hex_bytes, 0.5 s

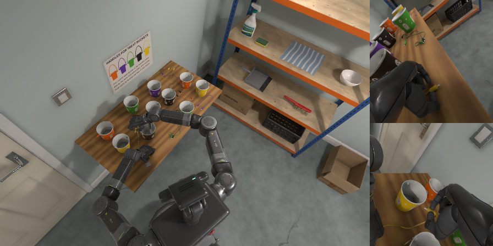R -237 1175 648, -18 98 0, -98 -18 1, 0, tips 18 36 106, 19 54 108, 6 45 63, -10 43 56, -22 41 51. L -148 1337 536, 4 100 -3, -58 0 -81, 11, tips 17 -28 106, 18 -66 108, 6 -44 74, -10 -40 66, -21 -39 60. Base. Camera 2143, 6 85 52, 100 -7 0

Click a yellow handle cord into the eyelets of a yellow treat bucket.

800800800800800800FFF8008008008008008008008008008008008008008008007FA7FE851800800800E15800800800800800800800800800800800800800800800800800800
